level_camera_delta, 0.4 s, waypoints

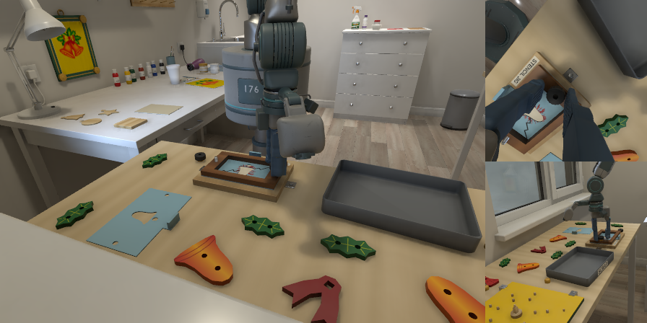R 67 295 520, 0 100 1, 11 1 -99, 38. Base. Camera 340, -2 47 89, 100 3 0

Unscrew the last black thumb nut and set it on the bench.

R486500505499604501500
